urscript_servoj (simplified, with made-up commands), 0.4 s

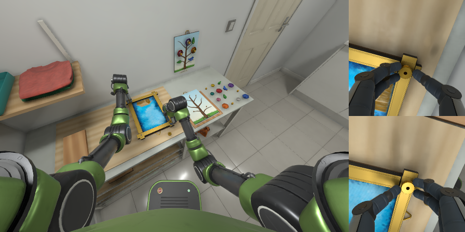R joints -26 18 103 13 -85 162, 538 30 856, -3 -3 -100, -68 -73 4, 21, tips 0 -20 145, 12 19 146, -12 18 146. L joints 10 40 66 -17 -73 -153, 732 367 856, -3 -2 -100, 80 60 -4, 21, tips 0 19 144, 12 -19 146, -12 -19 146. Torso joints 543. Base. Head 0 55. Camera 106 2 1538, 57 0 -82, 0 -100 0
right: servoj([-0.4582, 0.3081, 1.8052, 0.2219, -1.4910, 2.8314])
right: rq_move(212)
right: set_thumb([0.000, -0.020, 0.145])
right: set_index([0.012, 0.019, 0.146])
right: set_middle([-0.012, 0.018, 0.146])
left: servoj([0.1774, 0.7022, 1.1561, -0.2955, -1.2654, -2.6745])
left: rq_move(213)
left: set_thumb([0.000, 0.019, 0.144])
left: set_index([0.012, -0.019, 0.146])
left: set_middle([-0.012, -0.019, 0.146])
set_torso([0.543])
set_base([0.000, 0.000, 0.0000])
set_head([0.0017, 0.9609])

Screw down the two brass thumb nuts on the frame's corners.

right: servoj([-0.3850, 0.4277, 1.6242, 0.6982, -1.9022, 1.9353])
right: rq_move(225)
right: set_thumb([0.000, -0.017, 0.144])
right: set_index([0.012, 0.017, 0.145])
right: set_middle([-0.012, 0.016, 0.146])
left: servoj([0.1283, 0.9025, 0.7850, -0.6605, -1.6648, -1.6444])
left: rq_move(238)
left: set_thumb([0.000, 0.010, 0.142])
left: set_index([0.012, -0.011, 0.144])
left: set_middle([-0.012, -0.011, 0.144])
set_base([0.000, 0.000, 0.0005])
set_head([0.0014, 0.9598])
